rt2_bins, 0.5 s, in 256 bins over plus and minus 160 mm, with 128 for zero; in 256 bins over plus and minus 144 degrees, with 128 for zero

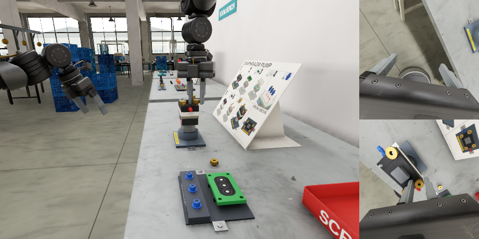R 581 -175 154, 0 -1 -100, 27 -96 1, 27. L 427 157 111, 40 -11 -91, -3 -99 11, 110. Base. Camera -7 -512 298, 79 54 -29, 56 -83 -2

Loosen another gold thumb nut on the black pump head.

0 128 127 128 128 128 99 252 128 128 128 128 128 128 0 128 128 128
